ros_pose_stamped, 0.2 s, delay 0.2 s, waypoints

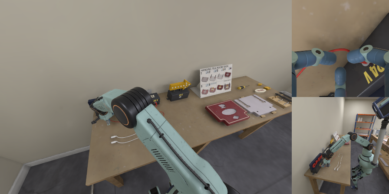R 583 326 55, 32 0 -95, 95 1 32, 20, tips 0 -15 132, 17 10 133, -17 10 133. Base. Camera 53 185 709, 70 -23 -67, -31 -95 0
pose: {position: {x: 0.5834, y: 0.3261, z: 0.0548}, orientation: {x: 0.695, y: 0.701, z: 0.114, w: 0.115}}
gripper: {position: 0.0202}
thumb: {thumb_x: 0.0000, thumb_y: -0.0151, thumb_z: 0.1317}
index: {index_x: 0.0168, index_y: 0.0099, index_z: 0.1329}
middle: {middle_x: -0.0171, middle_y: 0.0099, middle_z: 0.1326}
base: {forward: 0.0000, left: 0.0000, turn_left: 0.000}

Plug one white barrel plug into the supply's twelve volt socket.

pose: {position: {x: 0.5419, y: 0.3208, z: 0.0718}, orientation: {x: 0.604, y: 0.781, z: 0.128, w: 0.098}}
gripper: {position: 0.0233}
thumb: {thumb_x: 0.0000, thumb_y: -0.0195, thumb_z: 0.1323}
index: {index_x: 0.0171, index_y: 0.0102, index_z: 0.1331}
middle: {middle_x: -0.0170, middle_y: 0.0098, middle_z: 0.1327}
base: {forward: 0.0003, left: -0.0003, turn_left: 0.001}
